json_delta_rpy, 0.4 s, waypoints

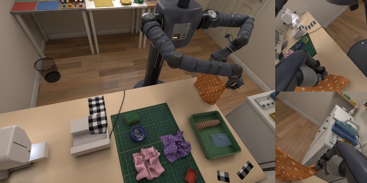R 517 212 1018, -9 7 -99, 3 100 7, 0, tips 8 53 122, 21 41 122, 11 59 130, -12 43 120, -28 49 109. L 313 219 1019, 0 0 -100, 5 100 0, 0, tips 12 -45 124, 23 -48 125, 4 -52 127, -12 -47 122, -27 -49 109. Base. Camera 874 -573 1677, -54 23 -81, 28 96 8

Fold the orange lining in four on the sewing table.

{"right": {"position": {"x": 3.9, "y": -22.0, "z": -30.0}, "rotation": {"roll": 0.1, "pitch": -0.1, "yaw": -0.1}, "thumb": {"thumb_x": 11.4, "thumb_y": 28.4, "thumb_z": -16.5}, "index": {"index_x": -2.3, "index_y": -12.9, "index_z": -6.9}, "middle": {"middle_x": -6.4, "middle_y": -20.1, "middle_z": -10.3}, "ring": {"ring_x": 0.0, "ring_y": -0.1, "ring_z": -0.1}, "little": {"little_x": -0.3, "little_y": 0.0, "little_z": -0.1}}, "left": {"position": {"x": 3.9, "y": -22.0, "z": -30.0}, "rotation": {"roll": 0.1, "pitch": -0.3, "yaw": -1.0}, "thumb": {"thumb_x": 5.7, "thumb_y": -27.0, "thumb_z": -13.4}, "index": {"index_x": -3.6, "index_y": 14.3, "index_z": -6.9}, "middle": {"middle_x": 1.0, "middle_y": 10.3, "middle_z": -5.5}, "ring": {"ring_x": 0.0, "ring_y": -0.1, "ring_z": 0.0}, "little": {"little_x": 0.4, "little_y": 0.0, "little_z": -0.1}}, "base": {"forward": -0.1, "left": 0.0, "turn_left": 0.0}}
